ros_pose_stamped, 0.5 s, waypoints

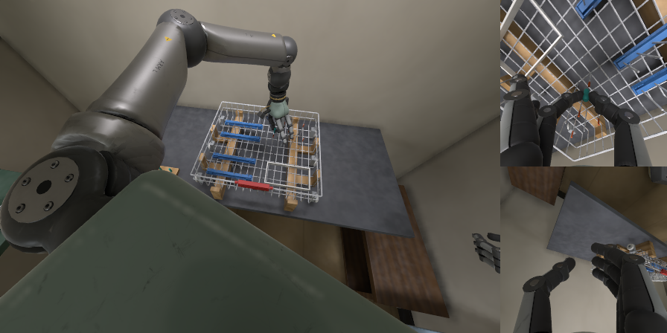R 494 -451 266, 46 45 -77, -81 57 -16, 25, tips 0 -22 145, 23 20 147, 0 21 146, -23 20 147. L 626 228 190, -4 -11 -99, 39 91 -11, 5, tips 0 16 144, 23 -89 140, 0 -6 146, -23 -79 145. Base. Camera 113 35 733, 45 29 -85, 54 -84 0
right_pose: {position: {x: 0.4941, y: -0.4507, z: 0.2664}, orientation: {x: -0.458, y: 0.820, z: 0.088, w: 0.331}}
right_gripper: {position: 0.0250}
right_thumb: {thumb_x: 0.0000, thumb_y: -0.0220, thumb_z: 0.1449}
right_index: {index_x: 0.0230, index_y: 0.0203, index_z: 0.1466}
right_middle: {middle_x: 0.0000, middle_y: 0.0206, middle_z: 0.1463}
right_ring: {ring_x: -0.0230, ring_y: 0.0204, ring_z: 0.1465}
left_pose: {position: {x: 0.6261, y: 0.2277, z: 0.1903}, orientation: {x: -0.199, y: -0.978, z: 0.057, w: 0.009}}
left_gripper: {position: 0.0046}
left_thumb: {thumb_x: 0.0000, thumb_y: 0.0158, thumb_z: 0.1445}
left_index: {index_x: 0.0230, index_y: -0.0885, index_z: 0.1404}
left_middle: {middle_x: 0.0000, middle_y: -0.0065, middle_z: 0.1458}
left_ring: {ring_x: -0.0230, ring_y: -0.0787, ring_z: 0.1449}
base: {forward: 0.0000, left: 0.0000, turn_left: 0.000}

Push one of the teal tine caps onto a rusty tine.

right_pose: {position: {x: 0.4940, y: -0.4507, z: 0.2665}, orientation: {x: -0.458, y: 0.820, z: 0.089, w: 0.331}}
right_index: {index_x: 0.0230, index_y: 0.0211, index_z: 0.1464}
right_middle: {middle_x: 0.0000, middle_y: 0.0204, middle_z: 0.1463}
right_ring: {ring_x: -0.0230, ring_y: 0.0206, ring_z: 0.1466}
left_pose: {position: {x: 0.6226, y: 0.2324, z: 0.1796}, orientation: {x: -0.201, y: -0.978, z: 0.053, w: -0.021}}
left_gripper: {position: 0.0000}
left_thumb: {thumb_x: 0.0000, thumb_y: 0.0073, thumb_z: 0.1412}
left_index: {index_x: 0.0230, index_y: -0.0890, index_z: 0.1403}
left_middle: {middle_x: 0.0000, middle_y: 0.0041, middle_z: 0.1410}
left_ring: {ring_x: -0.0230, ring_y: -0.0790, ring_z: 0.1449}
base: {forward: 0.0000, left: 0.0001, turn_left: 0.000}
